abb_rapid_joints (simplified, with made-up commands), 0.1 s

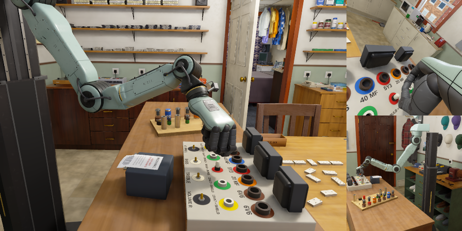R joints -4 28 86 -25 -83 37, 750 -26 101, 4 -3 -100, 80 -60 5, 0, tips 22 49 127, 26 61 130, 8 54 76, -14 51 68. Torso joints 720. Base. Camera 863 -609 388, -38 88 -29, 92 40 1
MoveAbsJ [-3.9,28.3,86.5,-24.9,-82.9,36.6], v10, fine, tool0;
g_MoveTo 0.0;
Set_thumb [21.7,49.4,127.3];
Set_index [25.6,61.0,129.8];
Set_middle [8.1,53.9,75.9];
Set_ring [-13.5,51.4,67.6];
Set_torso [719.6];
Set_base [0.0,0.0,0.0];

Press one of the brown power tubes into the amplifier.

MoveAbsJ [-3.9,28.4,86.3,-24.9,-82.8,36.5], v20, fine, tool0;
g_MoveTo 0.1;
Set_thumb [27.0,72.4,111.7];
Set_index [30.5,39.0,113.5];
Set_middle [8.1,53.9,75.8];
